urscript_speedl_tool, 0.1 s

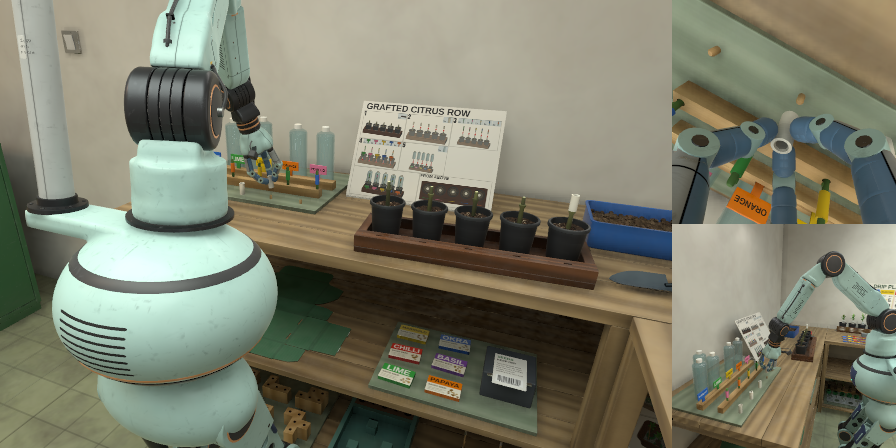R -179 397 1271, 28 94 19, -87 17 46, 11, tips 0 -14 146, 12 7 146, -11 7 146. Base. Camera 474, 1 39 92, 100 -2 0

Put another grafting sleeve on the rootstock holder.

speedl(in_tool([-0.009, -0.029, -0.055, 0.00, 0.00, 0.00]), a=5)
rq_move(255)
set_thumb([0.000, 0.000, 0.000])
set_index([-0.011, -0.001, -0.001])
set_middle([0.000, 0.000, 0.000])
set_base([0.000, 0.000, 0.00])
